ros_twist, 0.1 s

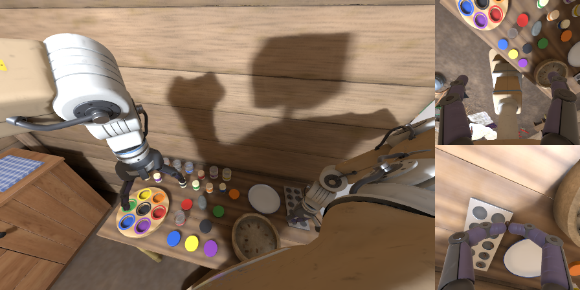R 115 -477 65, 0 0 -100, 43 90 0, 2, tips 0 -10 130, 0 9 131. L 347 -15 397, 0 0 -100, 0 -100 0, 126, tips 0 75 146, 0 -74 147. Base. Head -32 42. Camera 85 -48 752, 63 -39 -67, -53 -85 0

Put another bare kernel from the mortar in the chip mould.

right_twist: {linear: {x: -0.066, y: -0.167, z: -0.098}, angular: {x: -0.02, y: -0.08, z: 0.94}}
right_gripper: {position: 0.000}
right_thumb: {thumb_x: 0.000, thumb_y: 0.000, thumb_z: 0.000}
right_index: {index_x: 0.000, index_y: 0.000, index_z: 0.000}
left_twist: {linear: {x: 0.000, y: 0.000, z: 0.000}, angular: {x: 0.00, y: 0.00, z: 0.00}}
left_gripper: {position: 0.126}
left_thumb: {thumb_x: 0.000, thumb_y: 0.000, thumb_z: 0.000}
left_index: {index_x: 0.000, index_y: 0.000, index_z: 0.000}
cmd_vel: {linear: {x: 0.000, y: 0.000}, angular: {z: 0.00}}
head: {pan: 0.00, tilt: 0.00}
